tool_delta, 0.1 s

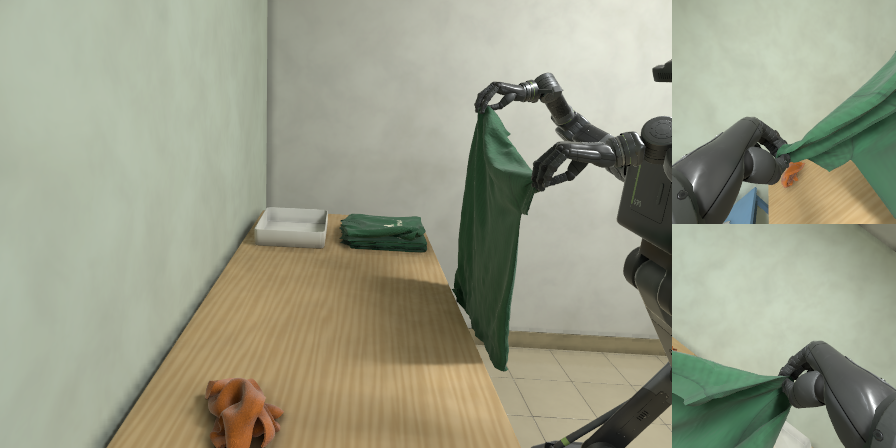R 454 96 1557, -65 75 -13, -74 -66 -14, 0, tips 9 53 119, 20 53 125, 2 60 127, -12 51 122, -28 52 109. L 441 208 1025, -51 85 14, 82 52 -23, 0, tips 16 -50 120, 21 -60 126, 4 -57 124, -12 -52 122, -27 -54 109. Base. Camera 678, 1 29 96, 100 -5 0

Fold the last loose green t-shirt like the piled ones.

R499470533508498501500t510522487i500482491m503485493r500500500l500500500 L498523538494499498500t504476485i499525489m500508497r500500500l500500500
